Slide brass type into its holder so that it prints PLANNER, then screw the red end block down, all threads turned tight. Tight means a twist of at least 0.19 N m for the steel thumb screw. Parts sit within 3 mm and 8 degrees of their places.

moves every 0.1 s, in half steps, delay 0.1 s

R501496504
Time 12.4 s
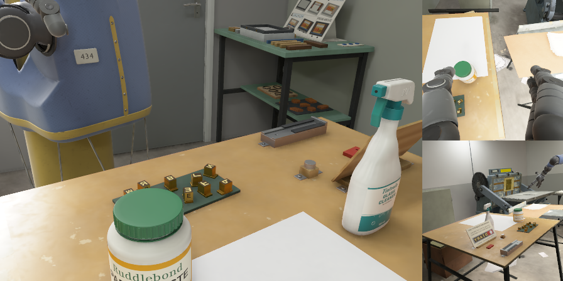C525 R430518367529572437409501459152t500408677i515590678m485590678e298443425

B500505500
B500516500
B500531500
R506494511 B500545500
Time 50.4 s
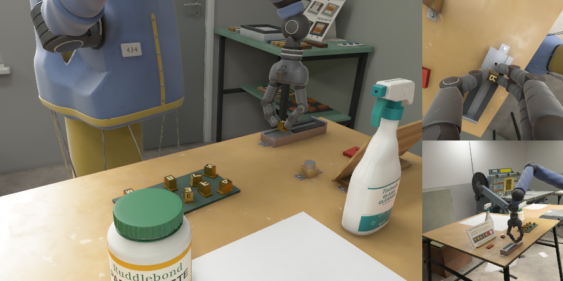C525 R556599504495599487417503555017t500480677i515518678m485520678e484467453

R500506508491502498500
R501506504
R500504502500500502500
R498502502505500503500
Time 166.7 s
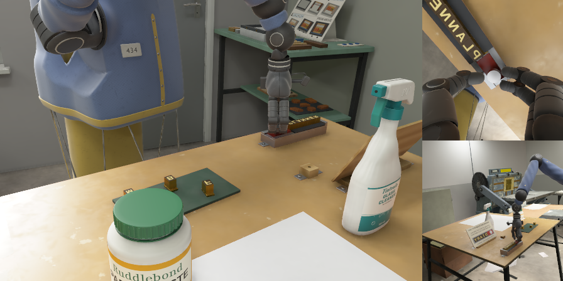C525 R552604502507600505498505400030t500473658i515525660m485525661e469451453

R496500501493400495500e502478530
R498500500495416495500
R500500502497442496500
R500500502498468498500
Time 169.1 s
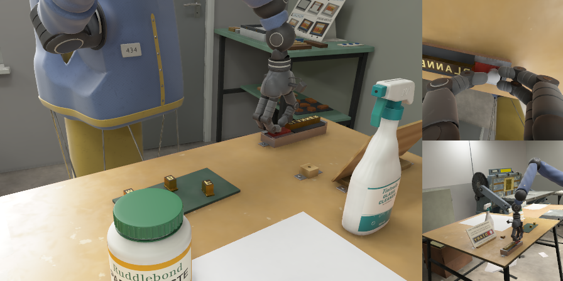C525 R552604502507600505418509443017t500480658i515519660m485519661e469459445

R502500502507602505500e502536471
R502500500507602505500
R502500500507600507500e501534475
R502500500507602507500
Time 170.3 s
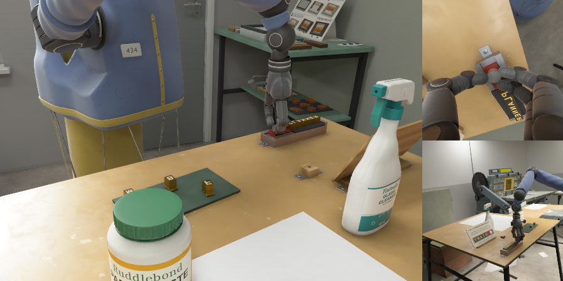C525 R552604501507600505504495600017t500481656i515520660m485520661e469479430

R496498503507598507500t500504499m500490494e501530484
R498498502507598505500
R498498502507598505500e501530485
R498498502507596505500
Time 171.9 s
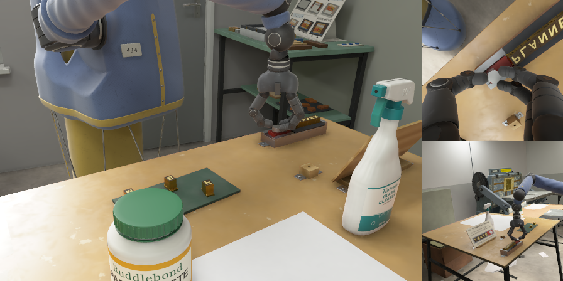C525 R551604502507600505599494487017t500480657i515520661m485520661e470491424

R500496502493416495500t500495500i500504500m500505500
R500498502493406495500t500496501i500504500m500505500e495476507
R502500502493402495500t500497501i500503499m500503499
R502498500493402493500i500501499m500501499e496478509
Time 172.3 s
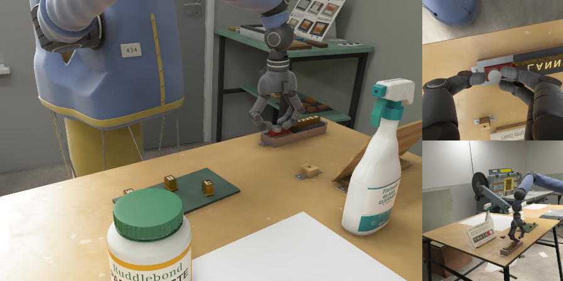C525 R551604501507600505590492542026t500475657i515524661m485524661e470487426

R502498500493404493500
R502496502493404495500e498476511
R503498504493404495500
R503498504493404495500e499474515
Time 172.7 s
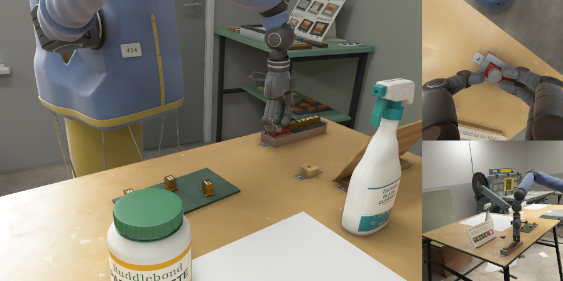C525 R551604501507600505540493592029t500474658i515525660m485525660e469481428

R502498502493404495500
R502496502493402493500e499474515
R501498504493404493500
R501498504493404495500e499474516
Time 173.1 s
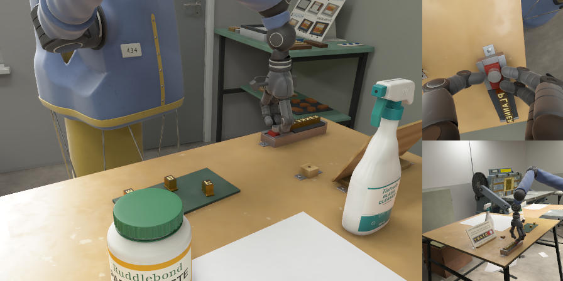C525 R552604501507600505469498595029t500474658i515525660m485525660e469475432

R501500506493402495500
R503496506493402493500e500474518
R501496504493400493500
R501498506493400495500e500472522
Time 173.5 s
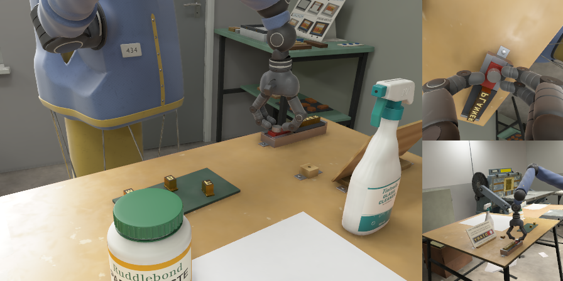C525 R552604501507600504414504551029t500474658i515525660m485525660e469469436

R499498506493398495500
R499498506493398493500e499470525
R499498504493400493500
R499498504493400495500
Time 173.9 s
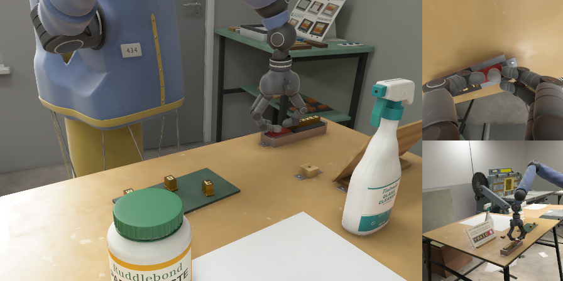C525 R552604502507600504403508478029t500474658i515525660m485525660e469462442

R497498505493400495500e501474524
R497498505493400493500
R497496505495398493500e497472527
R497498505493398495500
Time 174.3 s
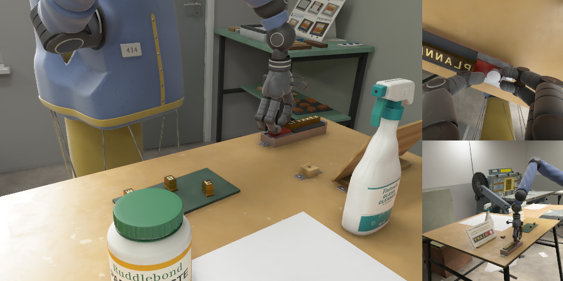C525 R552604502507600504444508417029t500474658i515525660m485525660e469456448

R496498503493398495500
R496500503493398495500e501476528
R498498500493400493500
R498498502493402493500e502476530
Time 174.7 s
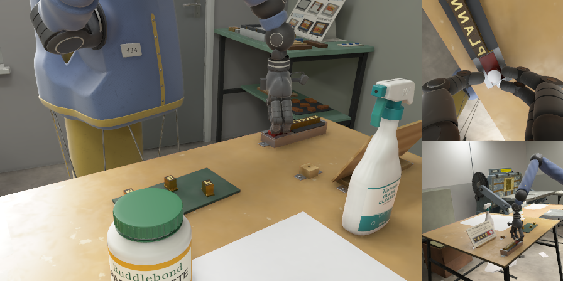C525 R551604502507600505517504402029t500474658i515525660m485525660e469450455

R498500502495418495500
R498500502497440496500
R498500500498468498500
hold
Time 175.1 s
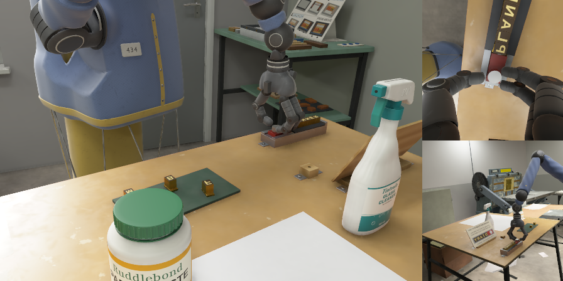C525 R551604502508600505570498429029t500474658i515525660m485525660e469445460

hold
R501498504500502500500t500503501i500497500m500498500
R501498504500504500500t500505501i500495500m500495500
Ri500495500
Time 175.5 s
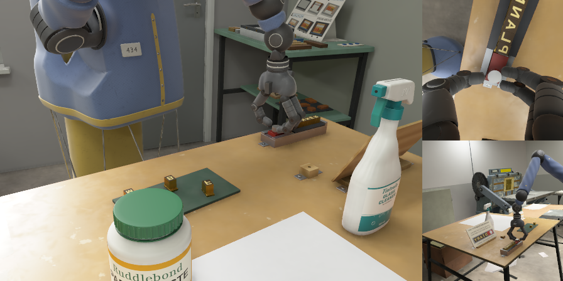C525 R551604502507600505573498432028t500474658i515525660m485525660e469445460

R500498502500504500500t500504500i500495500m500495500
R500498502500518502500i500500499m500495500e501506496
R501498504503536504500t500498499m500499500
R501498504505564503500t500504496i500494497m500495497
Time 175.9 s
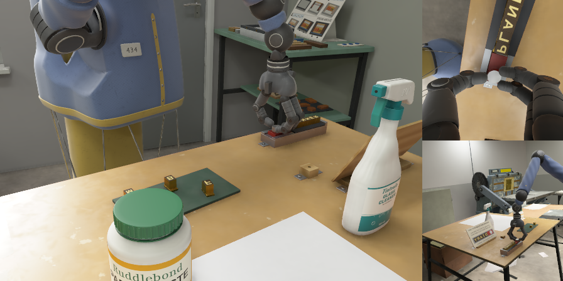C525 R551604502507600505568498427019t500479659i515521661m485520660e469445460

R501498504507586505500t500511493i500489495m500490494e502526469
R501498504507598505500t500517490i500484493m500485492
R501498504505600505500t500515492
R501498504505600507500t500516491i500484493m500485492e506534466
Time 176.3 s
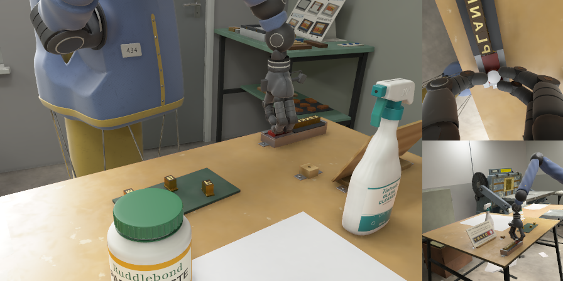C525 R552604502508600505517504402017t500480657i515520659m485519660e469450454

R503498504507600507500
R503498504507600505500t500517490e504534467
R503498504507598505500
R502500502507600507500e502534471
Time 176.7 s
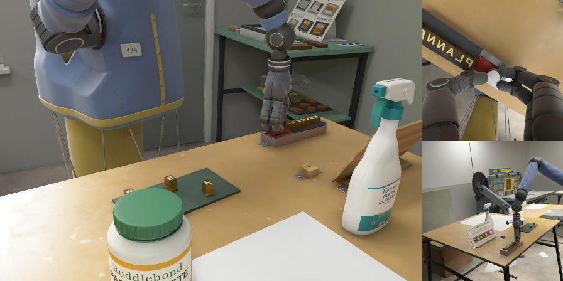C525 R552604502508600504446508416017t500480658i515519659m485519660e469456448

R502500502509600506500
R502500502507602505500e500534469
R502500500507600505500
R502500500507600507500e502534471
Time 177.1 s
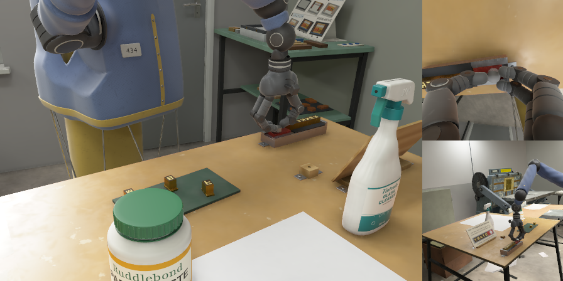C525 R552604502508600504404509475017t500480658i515520659m485519660e469462442

R502500500509600506500
R502500498509600506500e499536472
R500500498507600505500
R500500498507602505500
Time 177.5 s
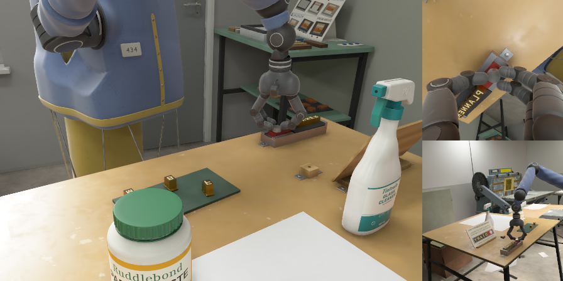C525 R552604501507600505412504547017t500480658i515520659m485519661e469469437

R500500498507600507500e499536474
R498500498509598506500
R498500500507600505500e497532476
R496500501507600505500
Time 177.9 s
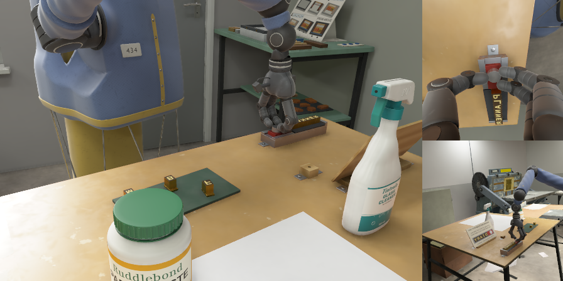C525 R552604501507600505467498594016t500481657i515520660m485519661e469476432

R496500501507600505500t500515491i500483491m500484489e500532480
R496500503509600506500
R496498503507598507500e499530482
R496498503507598505500
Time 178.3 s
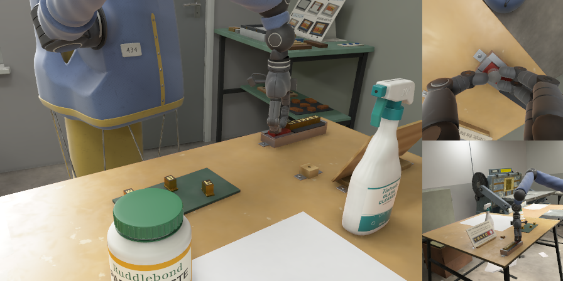C525 R551604501507600505540493591016t500481657i515520661m485520661e469482428

R497498505507584503500e497524486
R498498502505564503500
R498498502503536504500
R500498502502514502500t500514493i500482490m500483490
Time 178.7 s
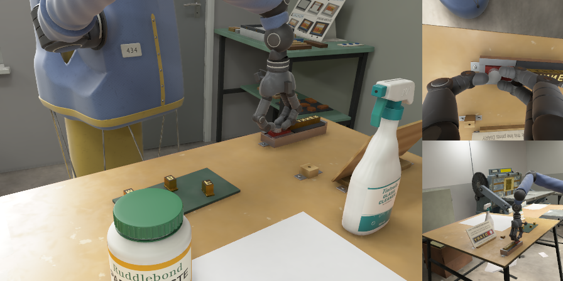C525 R551604501507600504585491552016t500481657i515521661m485520661e470486426

hold
hold
R498498502500512500500
R498498502502530502500
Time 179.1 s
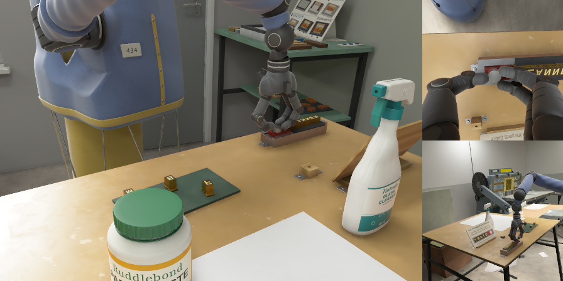C525 R551604501507600505588492546016t500481657i515520661m485520661e470487426

R498498502504550501500
R499498504505568503500e500520490
R499498504505578505500
R499498504507576505500e500520492
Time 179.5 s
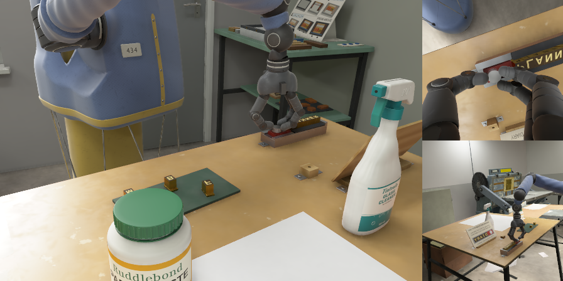C525 R551604501507600505599492513016t500481657i515520661m485520661e470490425

R499498504505562503500
R498498502502542502500i500482488
R498498502502520500500
hold
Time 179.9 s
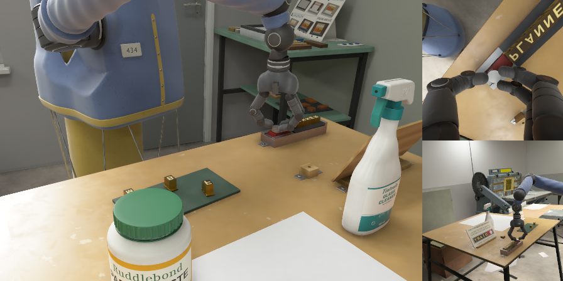C525 R551604502507600504595495468016t500481657i515520661m485520660e471493424

hold
R498498502500498500500t500511494i500486491m500487493
R498496502500494500500t500504498i500495497m500495498
R498496502500480498500t500499500i500501500m500501500
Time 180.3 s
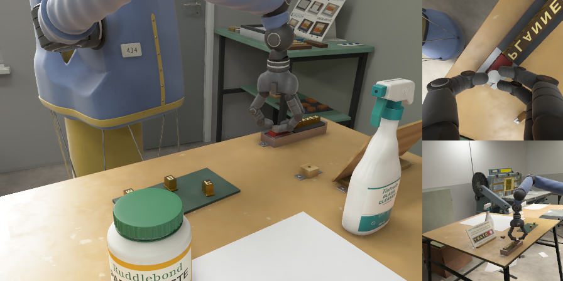C525 R551604502507600505594495465016t500481657i515520661m485520660e471493424

R498496500497460496500t500498500i500502500m500502500
R498496500495434495500t500496500i500504500m500504500e494484503
R500498500493414495500t500495500i500505500m500505500
R502498502493404495500t500495501i500505499e495476507
